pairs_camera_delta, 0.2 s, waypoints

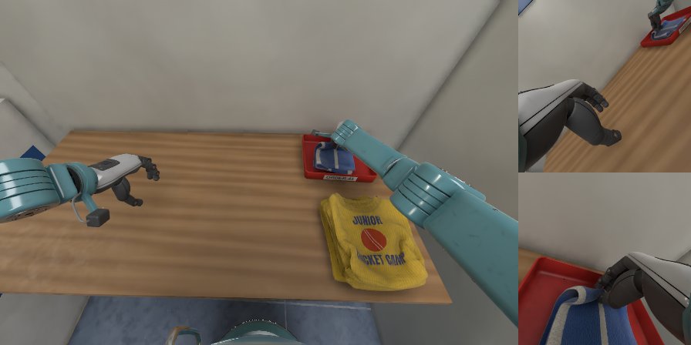R 287 -113 796, 0 40 91, 52 -78 35, 1, tips 7 35 124, 23 48 124, 3 55 127. L -266 37 489, 5 51 86, -26 84 -48, 52, tips 15 -13 124, 21 -80 126, 4 -81 125. Base. Head 0 50. Camera 580, 0 -64 -77

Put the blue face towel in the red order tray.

R: position x=+1 y=-2 z=+1 rotation rx=+0.1 ry=+0.0 rz=+0.1 grip=+30 thumb thumb_x=+8 thumb_y=-14 thumb_z=+1 index index_x=-2 index_y=+24 index_z=+2 middle middle_x=+1 middle_y=+13 middle_z=-1 | L: position x=+0 y=+0 z=+0 grip=+1 thumb thumb_x=+0 thumb_y=+0 thumb_z=+0 index index_x=+0 index_y=+0 index_z=+0 middle middle_x=+0 middle_y=+0 middle_z=+0 | base forward=+0 left=+0 turn_left=+0.0
